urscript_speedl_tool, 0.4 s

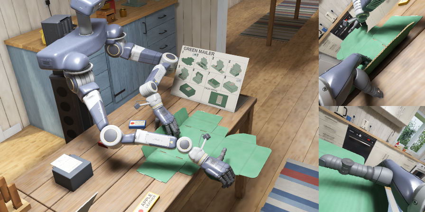R 232 960 1000, 46 88 -12, 64 -42 -64, 32, tips 121 -2 38, 20 46 119, 5 43 114, -11 42 111, -26 47 102. L -28 943 1331, 0 100 0, -69 0 73, 96, tips 15 12 123, 21 -104 125, 4 -104 124, -13 -107 121, -28 -105 102. Base. Camera 959, -3 50 86, 100 6 0

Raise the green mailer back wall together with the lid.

speedl(in_tool([0.041, 0.036, -0.204, 0.21, 0.08, -0.12]), a=5) # right
rq_move(198) # right
set_thumb([0.000, 0.000, 0.000]) # right
set_index([-0.006, -0.022, -0.018]) # right
set_middle([0.000, 0.000, 0.000]) # right
set_ring([0.000, 0.000, 0.000]) # right
set_little([0.000, 0.000, -0.001]) # right
speedl(in_tool([0.001, 0.001, 0.000, 0.00, 0.00, 0.00]), a=5) # left
rq_move(0) # left
set_thumb([0.000, 0.000, 0.000]) # left
set_index([0.000, 0.000, 0.000]) # left
set_middle([0.001, -0.004, 0.002]) # left
set_ring([0.000, 0.000, 0.000]) # left
set_little([0.000, 0.000, 0.000]) # left
set_base([0.000, 0.000, 0.000])
